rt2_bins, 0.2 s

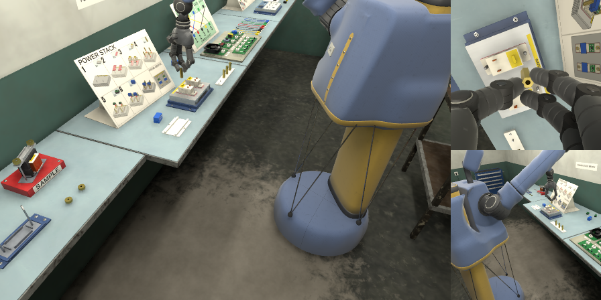R 786 -150 978, 7 -2 -100, 65 -75 6, 0, tips 0 -13 175, 15 14 178, -15 4 175. Base. Camera 752 1184 1579, -10 -77 -63, -99 11 3

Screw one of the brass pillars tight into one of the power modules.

0 138 134 115 124 128 164 255 128 128 128 128 128 128 128 128 128 128 128 128
